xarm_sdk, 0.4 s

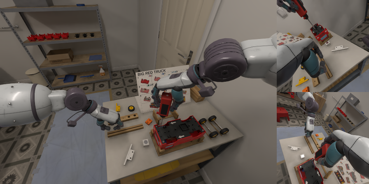R 516 -103 315, 0 -1 -100, 59 81 -1, 38, tips 20 27 153, 34 81 155, 8 90 155. L 516 151 115, 0 -1 -100, -12 99 -1, 4, tips 24 -41 134, 27 -76 136, 9 -54 93. Base. Camera 194 1 663, 76 2 -66, 2 -100 0
right.set_servo_cartesian([516.3, -103.0, 314.5, -179.5, 0.5, 143.8])
right.set_gripper_position(275)
right.move_thumb(19.7, 26.5, 152.8)
right.move_index(33.7, 81.1, 154.6)
right.move_middle(8.4, 89.6, 154.9)
left.set_servo_cartesian([516.3, 150.6, 115.5, -179.6, 0.1, -172.9])
left.set_gripper_position(26)
left.move_thumb(24.1, -41.1, 133.8)
left.move_index(26.5, -75.9, 135.7)
left.move_middle(8.9, -54.3, 93.1)
base.move(0.0, 0.0, 0.0)

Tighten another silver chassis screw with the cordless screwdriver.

right.set_servo_cartesian([506.1, -106.1, 316.3, -179.6, 0.1, 174.4])
right.set_gripper_position(165)
right.move_thumb(22.2, 60.2, 143.1)
right.move_index(31.3, 63.4, 149.4)
right.move_middle(8.6, 73.5, 149.6)
left.set_servo_cartesian([516.5, 150.9, 115.9, -179.6, 0.1, -172.9])
left.move_thumb(24.1, -41.0, 133.8)
left.move_index(26.6, -75.4, 135.7)
left.move_middle(8.9, -54.3, 92.7)
base.move(0.1, 0.0, 0.0)
